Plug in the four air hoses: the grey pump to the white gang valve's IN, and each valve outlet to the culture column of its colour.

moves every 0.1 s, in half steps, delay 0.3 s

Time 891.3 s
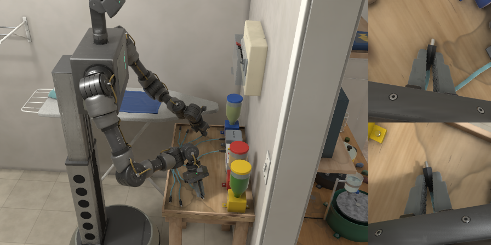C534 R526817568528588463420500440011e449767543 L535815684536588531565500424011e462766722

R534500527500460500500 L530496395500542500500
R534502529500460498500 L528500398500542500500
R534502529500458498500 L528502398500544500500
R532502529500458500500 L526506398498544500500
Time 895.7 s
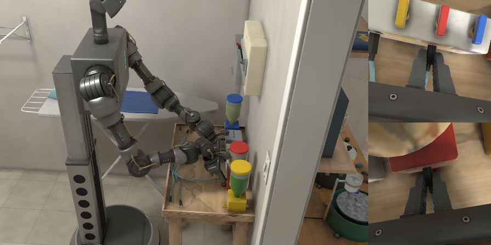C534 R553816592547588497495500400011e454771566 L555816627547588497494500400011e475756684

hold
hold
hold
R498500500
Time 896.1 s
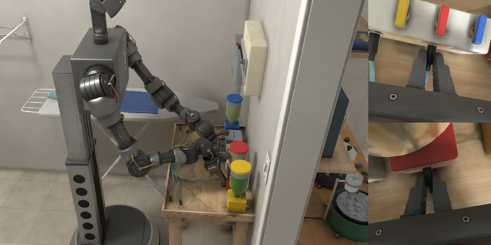C534 R553816592547588497495500400011e454771566 L555816627547588497494500400011e475756684

hold
hold
hold
R498500500500500500516 L494502500500500500516
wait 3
R498500500 L500500502
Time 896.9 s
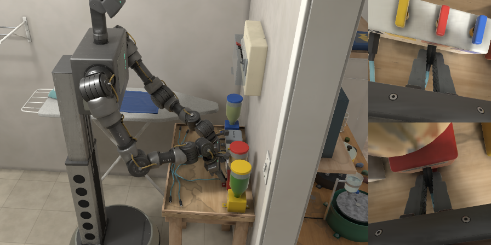C534 R553816592547588497495500400018e454771566 L555816627547588497494500400013e475756684

R494494498500502500500 L498494504500498500500
R488484496500508500500 L492484506500494500500
R482476492500516500500 L484476512500486500500
R476476488500526500500 L480474524500476500500
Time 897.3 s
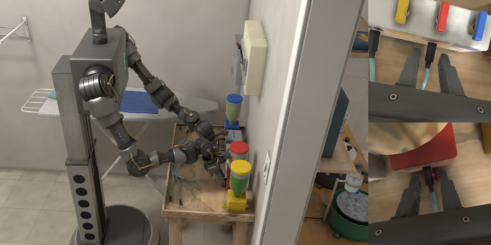C534 R552815592547588497495500400027e453771566 L554816627547588497494500400027e474756684

R468484481500534500500 L473484542500468500500
R460494473500538500500 L465494561500462500500
R451500467500540502500 L457500575500460500500
R445502465500542502500 L451502583500458500500
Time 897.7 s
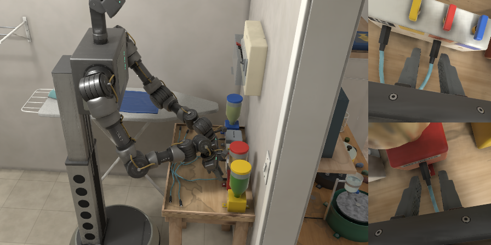C534 R549811590546588492482500402027e452771562 L551811631547588502505500400027e473758688

R443502465500542500500 L449504585500458500500
R441502465500542500500 L449502585500458500500
R441502465500540500500 L449502585502460502500
R441502465500540502500 L447502587502460502500
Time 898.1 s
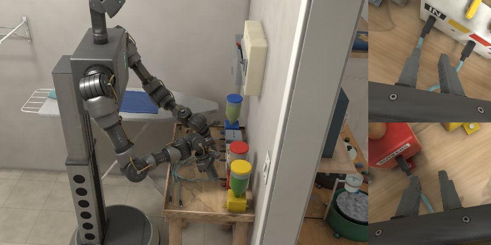C534 R539810584542588480456500410027e451769552 L543810645545588514532499405027e469763699

R443502465498542502500 L449504587502458500500
R443502465498542500500 L449502587500458500500
R441502467500542500500 L449502585500458500500
R439504467500540500500 L447502585500458502500
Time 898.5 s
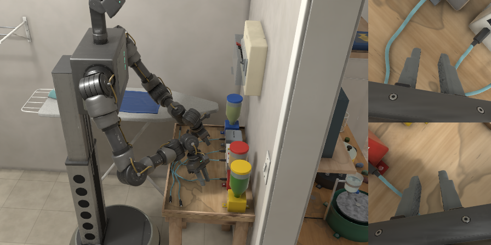C534 R529810577536588470436501423027e450767545 L534810659540588525553500415027e468764709

R441504467500540502500 L447504583502460500500
R443506467500540502500 L449508581502460500500
R443512469500542500500 L451514579502460500500
R448518471500540500500 L453518573500460502500
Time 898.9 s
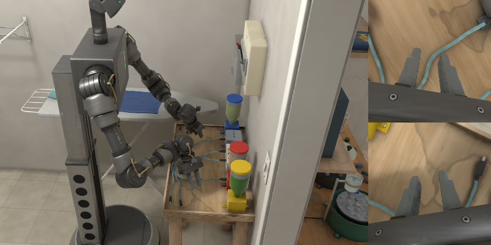C534 R516810570525588460415500447027e450763535 L523810678530588536577499436027e466763725

R454526475500540500500 L459524563500460502500
R464528481500536502500 L467526549500464500500
R476524486500528500500 L477524532500474500500
R486516492500518500500 L486518520500484500500
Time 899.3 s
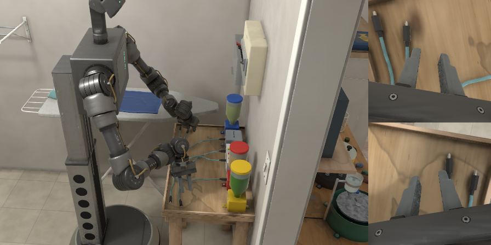C534 R507812565515588455405500469027e448762532 L514812691521588542590500456027e463763732

R494510498 L496510510500492500500
hold
hold
R500502500
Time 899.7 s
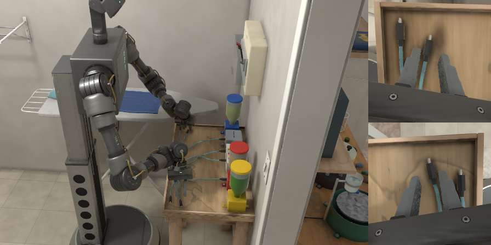C534 R501816562506588454401500488027e446763533 L509816698513588545596500473027e459764735

R500506496 L500506502
R500510492500498500500 L502512506
R500520490500496500500 L502520510500502500500
R500526490 L502526510
R500530492500498500500 L500530508
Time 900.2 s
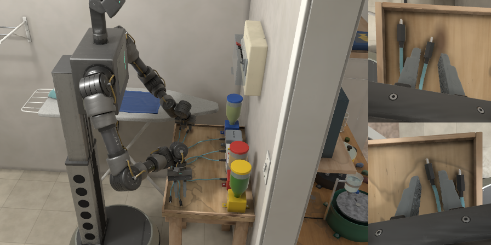C534 R501817561505588453401500489027e445764533 L509817699512588545597500475027e459764735

R500528496 L502528504
R500522500 L500522500
R502514500 L500514498
L500508500
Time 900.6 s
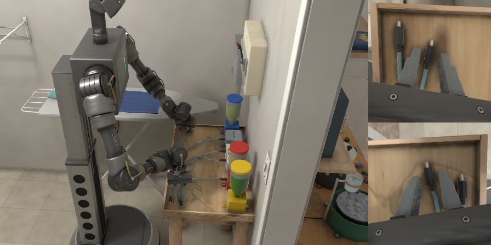C534 R501821560506588454401500487027e444765534 L510821701512588545597500474027e457765735

R500504500 L500504500
hold
R500502500500500500473 L500502500500500500473
R500502500
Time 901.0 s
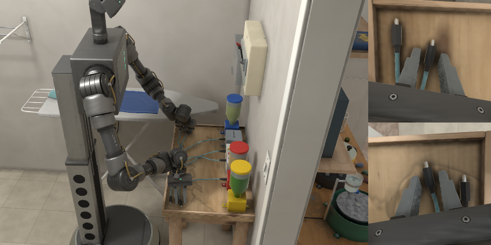C534 R501824559506588454401500487027e443765535 L510824701512588545597500474027e456766733

hold
hold
hold
hold
R502494500500494500500 L502494498500506500500
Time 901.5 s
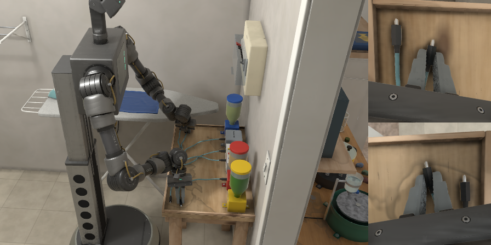C534 R501824559506588454401500487011e443765535 L510824701512588545597500474011e455766733

R506486500500488500500 L506484492500514500500
R516472498500476500500 L516468482500524500500
R526464498500468500500 L524458470500532500500
R538462497500460500500 L535450453500538500500
R546470497500458500500 L543452441500540500500
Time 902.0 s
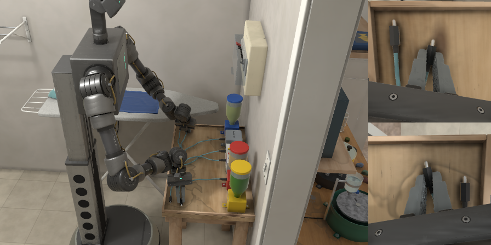C534 R503821559510588454402500479011e443764533 L511821699516588544594500466011e457765735

R552480495500456500500 L549462433500542500500
R554488497500456500500 L551474431500542500500
R554494497500458500500 L549488431500542500500
R554498497500458498500 L549494429500544500500
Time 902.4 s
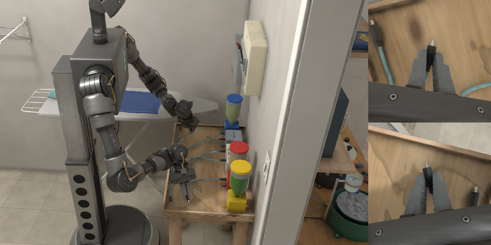C534 R510815559520588458410500457011e443763531 L518812691526588539584500445011e461763733

R554502499500458498500 L549498431500544500500
R552502499500456500500 L549498431498542500500
R552502499500456500500 L549500429498542500500
R552502497500458498500 L547502429500542498500
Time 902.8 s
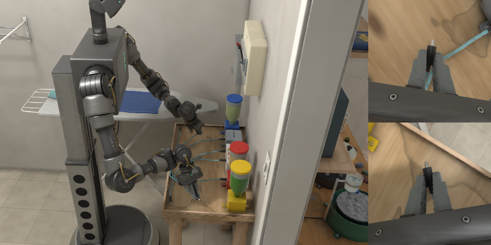C534 R521814558532588467428500430011e439767536 L528809676537588530562501421011e465764722

R552502499500458498500 L547502431500542498500
R552500499500458498500 L549500431500544498500
R548502499498458500500 L547502433498542500500
R546504499498458500500 L543502435498542500500
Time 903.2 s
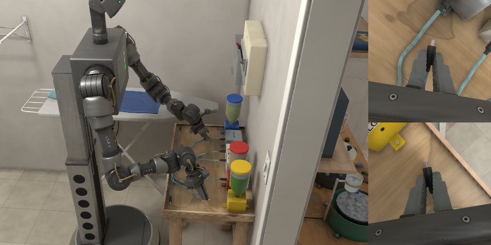C534 R531814558540588476448500414011e435772546 L537809664543588520541501409011e465765714

R540504499500458500500 L535504441500540500500
R532504501502460500500 L529504452500540500500
R520504502500470500500 L519504468500530500500
R512502502500480500500 L512504482498520500500
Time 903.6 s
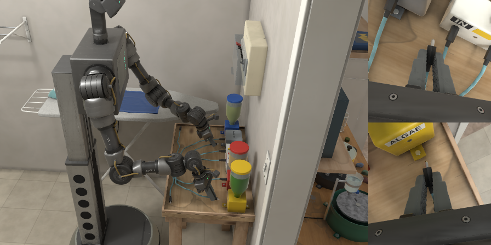C534 R540814558545588488475500403011e437775559 L546809651546588506513500401011e465765704

R506502502 L504502492
R502502500500496500500 L500502498500504500500
hold
hold
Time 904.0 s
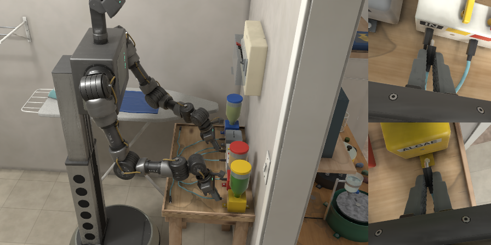C534 R544814558547588497493500400011e442775567 L549810645547588497495500400011e466765698

hold
R504504502 L502504492
R510506500 L502506484
R518508500 L504512470
R524510498 L505518464
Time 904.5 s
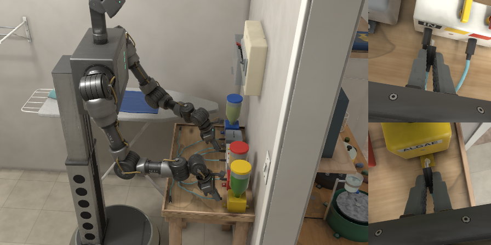C534 R544814558547588497494500400011e442775568 L549810644547588497494500400011e466765698

R526508498 L511526468
R524504498 L516528480
R526500500 L520522490
R532500499 L524512496
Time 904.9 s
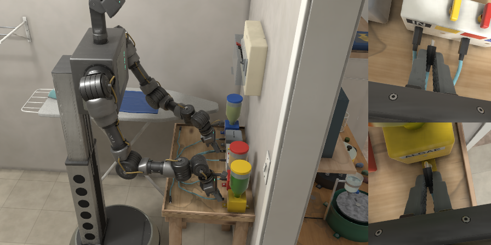C534 R548816558546589497494500400011e446773566 L550812639547588497494500400011e468763693

R536502497 L530508498
R538502495 L532508497
R540504495 L536506497
R536502495 L540504497
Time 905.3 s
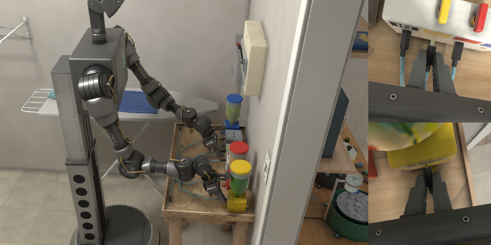C534 R550816558545589497494500400011e450772566 L553815637547588497494500400011e471760689

L542502497
L544504497
L544504497
hold
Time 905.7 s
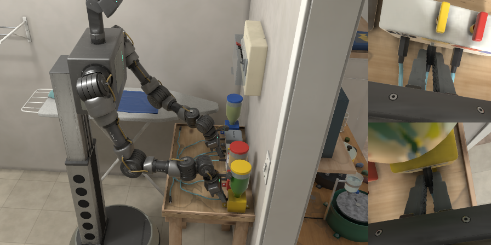C534 R551816558544590497494500400011e452771566 L555816637545589498494501400011e472758687

hold
R532502497 L532504497
R526502498 L526504498
R516502498 L516502500
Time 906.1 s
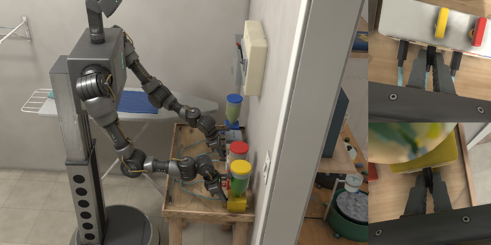C534 R551816558544590497494500400011e452771566 L556816637544590498494501400011e473758686

R506502498 L506502500
R500502500 L500502500
R496502500 L496502502
hold
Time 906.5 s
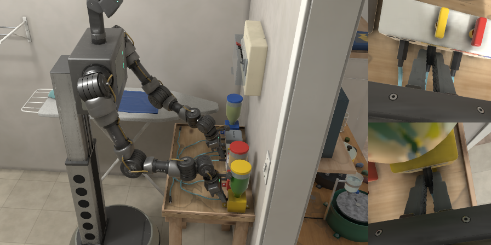C534 R551816558545589497494500400011e450772566 L556816637545589498494500400011e472759688

R496502500500500498500
hold
hold
R498500500 B500500500
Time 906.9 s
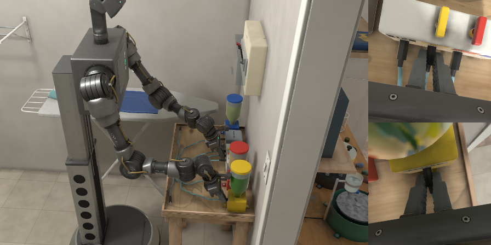C534 R551816558546589497494500400011e448773566 L556816637547588497494500400011e471760689

hold
hold
hold
R498500500500500500516 L496502502500500500516
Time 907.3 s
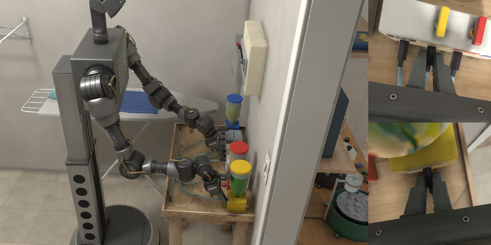C534 R551816558547588497494500400011e448773566 L556816637547588497494500400011e471760689

hold
hold
hold
hold
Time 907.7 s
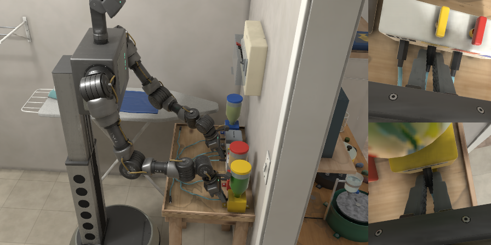C534 R551816558547588497494500400018e448773566 L556816637547588497494500400011e471760689

hold
R498500500 L498500500
R492490500500504500500 L494490500500498500500
R486482500500510500500 L490482504500492500500
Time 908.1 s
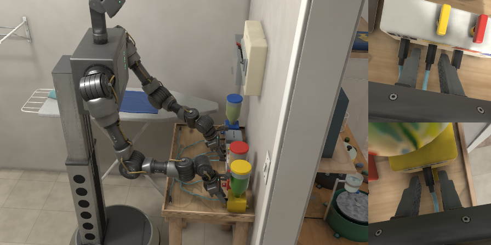C534 R551816558547588497494500400027e448773566 L555816637547588497494500400027e471760689

R480476500500518500500 L484476512500482500500
R472478500500528500500 L476478524500474500500
R462484505500536500500 L469484539500466500500
R450494507500540500500 L459494553500462500500
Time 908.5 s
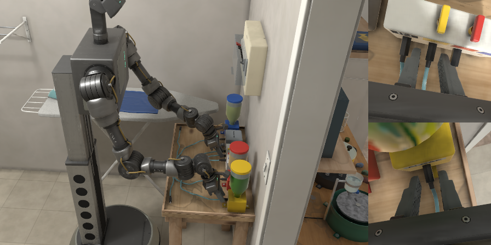C534 R548812558546588495488500401027e446773566 L554813638547588499499500400027e470761690

R440500509500542500500 L451500567500460500500
R434502511500544500500 L445502573500460500500
R434502513500542500500 L445502575502460500500
R434504511500542500500 L443502575502460500500
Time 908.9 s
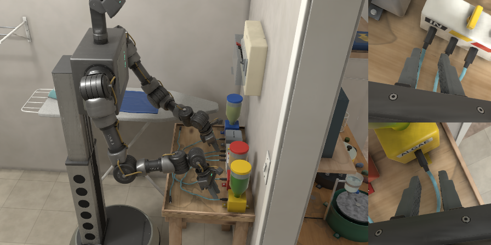C534 R539810559544588483463500407027e440774557 L546810647546588510523499403027e468764698

R434504511500542500500 L445502575500460500500
R434502511500542502500 L445502575500460502500
R434502513500542502500 L443502575500458502500
R434500513500542500500 L443502575502458500500
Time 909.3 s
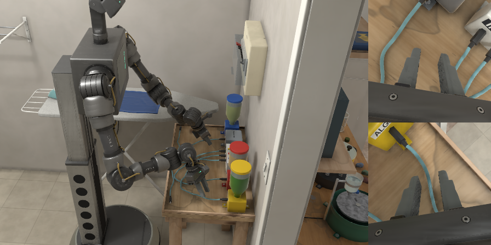C534 R528810561538588472441500419027e438771544 L536810660542588521545500411027e467764708

R434502511500542500500 L443502575502458500500
R434502513500542502500 L443502573500460500500
R434504513500542502500 L441502573500460502500
R434506515500544500500 L441504575500460502500
